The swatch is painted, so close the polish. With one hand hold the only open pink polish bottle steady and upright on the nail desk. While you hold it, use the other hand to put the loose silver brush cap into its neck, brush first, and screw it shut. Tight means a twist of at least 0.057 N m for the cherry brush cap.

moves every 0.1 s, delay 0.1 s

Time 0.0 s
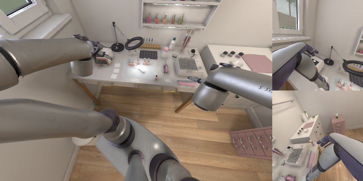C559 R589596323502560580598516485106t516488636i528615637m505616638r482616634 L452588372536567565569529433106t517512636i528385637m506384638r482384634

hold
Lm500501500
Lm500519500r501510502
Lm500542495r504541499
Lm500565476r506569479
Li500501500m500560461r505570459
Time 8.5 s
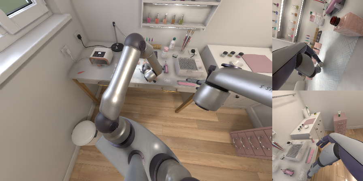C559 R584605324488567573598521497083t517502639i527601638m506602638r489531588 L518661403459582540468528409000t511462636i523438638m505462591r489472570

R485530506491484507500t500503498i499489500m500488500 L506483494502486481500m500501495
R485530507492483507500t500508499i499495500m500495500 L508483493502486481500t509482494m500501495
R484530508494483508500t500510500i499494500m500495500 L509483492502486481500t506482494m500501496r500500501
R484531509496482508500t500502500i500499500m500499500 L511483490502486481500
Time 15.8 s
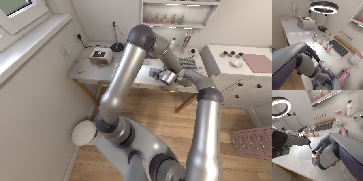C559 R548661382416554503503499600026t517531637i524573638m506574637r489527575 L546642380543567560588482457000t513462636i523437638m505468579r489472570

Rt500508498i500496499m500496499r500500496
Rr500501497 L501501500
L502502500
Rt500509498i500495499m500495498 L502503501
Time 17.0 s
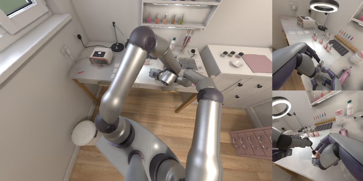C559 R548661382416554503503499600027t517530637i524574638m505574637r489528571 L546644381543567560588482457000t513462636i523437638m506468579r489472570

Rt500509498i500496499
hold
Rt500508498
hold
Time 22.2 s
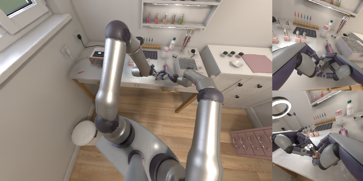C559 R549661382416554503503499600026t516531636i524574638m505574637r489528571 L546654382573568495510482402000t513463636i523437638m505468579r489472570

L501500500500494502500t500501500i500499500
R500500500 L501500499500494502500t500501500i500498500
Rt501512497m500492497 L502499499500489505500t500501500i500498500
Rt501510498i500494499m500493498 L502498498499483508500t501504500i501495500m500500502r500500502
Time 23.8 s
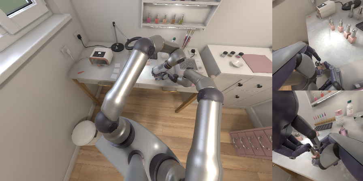C559 R549661382416554503503499600026t517530637i524573638m506573638r489528571 L548653381510598518595485529011t516472637i524426638m505463599r489470588

Rt500508498i500497499m500495498 L503501499499458499500
Rt500506498i500498499m500496498 L502501500499462500500
Rt500504499m500498499r500500501 L502501500499467500500
Rr500500503 L502500500500475499500
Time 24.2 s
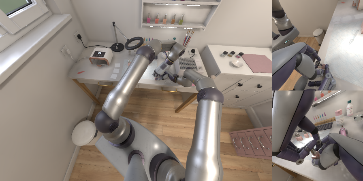C559 R548661382416554503503499600027t517530637i524574638m506573637r489528571 L548653380500598520569485571011t516472637i524426638m505463599r489470588

Rt500508499i500497500m500496499r500500504 L501500501500484499500
Rt501512497i500495499m500494498r500500502 L500500500499493500500
Rt501513497i500494499r500500498 L500501500500498500500
Rt500511497
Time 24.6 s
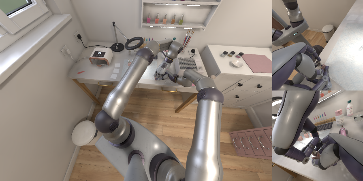C559 R549661382416554503503499600027t517531637i524574638m506573638r489528573 L549653380498598520557485580011t516472637i524426638m505463599r489470588

Rt500509498i500496499
Rt500508498m500495498
Rt500507498i500497499
Rm500496499
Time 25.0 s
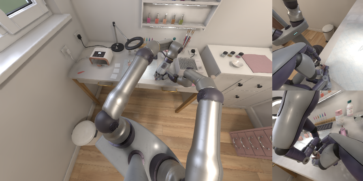C559 R549661382416554503503499600027t517530637i524573638m506573637r489528571 L549653381498598520558485580011t516472637i524426638m505463599r489470588

Rt500507499r500500501
Rt500510498i500495499m500495498r500501500
Rt501513497i500494499m500493498 Lt501497500i500504500
Rr500500499 L500500500500498501500t500496500i499505500
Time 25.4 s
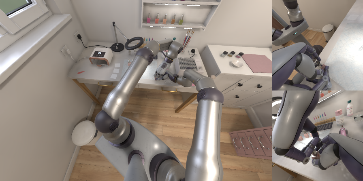C559 R549661382416554503503499600027t517530637i524573638m505573637r489529572 L549653381498598520558485580010t516472637i524427638m506463599r489470588

Rt500511497i500495499m500494498 L499500500500496501500t500496500i499505500
Rt500510498i500496499m500495498 L499501500500496500500t500496500i500505500
Rt500508498i500497499m500496498 L500500500500497500500t500496500i499505500
Rt500507499 L501500500500497500500i499505500
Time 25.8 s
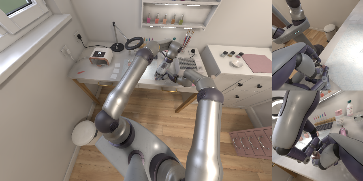C559 R549661382416554503503499600027t517530637i524573638m506573638r489528571 L548653381496598520553485583002t517467637i524433638m506463599r489470588

Rt500506499i500498500m500496499r500500501 L500500500500497500500t500496500i500501500
Rt500507499i500496500 L500500501500500500500t500496500
Rt500509498i500496499 L500500500500504500500t500496499i499508498m500501499
Rt500507498 L500500500500510500500t501488496i498518493m500502495r500501496
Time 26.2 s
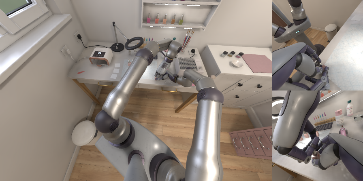C559 R549661382416554503503499600027t516530637i524573638m505573638r489528572 L548653381496598520553485583000t517464637i524434639m505463599r489470588

Rt500506499i500498499r500500501 L499500500500516500500t502480493i498525489r500502495
Rt500504499m500497499r500500503 L499500500500524500500t503478492i498524489m500502495r500501495
Rt500505499i500497500r500500504 L498500500500531500500t504477492m500502495r500501495
Rt500506499m500496499 L498500500500535500500m500502495r500501495
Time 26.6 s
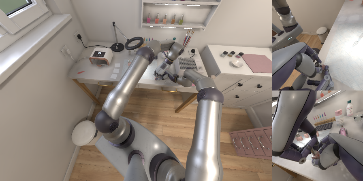C559 R549661382416554503503499600028t516530637i524574638m505574638r489528574 L548653380503598520579485560000t515464636i523437638m506465595r489471582

Rt500507498i500496499r500500501 L498500500500535500500m500502495r500501495
Rt500506499i500497499r500500499 L499499500501536500500m500502495r500501495
Rt500505499i500498499m500497499r500501500 L499499501501536500500m500502495r500501495
Rr500500501 L499499501500537501500m500502495r500501495
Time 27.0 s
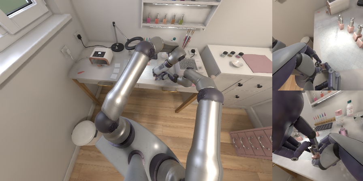C559 R549661382416554503503499600027t516529637i524573638m506573638r489528575 L547653381513598516598485511000t514463636i523437638m506465592r489473576

Rt500506499 L498500501500536501500
Rt500508498i500497499m500496498 L499500501501535500500t506478492m500502495r500499497
Rt500509498i500496499r500500498 L499499502501536500500
Rr500500496 L499499502500535500500
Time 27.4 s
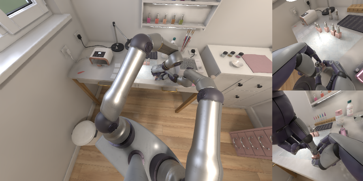C559 R549661382416554503503499600027t516530637i524573638m506573637r489528576 L547653381519598506589485457000t515463636i523437638m506466590r489472571

Rt501511497i500495499m500495498r500500496 L499499502500535500500m500501495r500500499
Rt501513497i500494499m500494498r500500497 L499500502500535500500
Rr500500498 L500500502500534500500
Rm500493498 L500499502500532500500m500501495
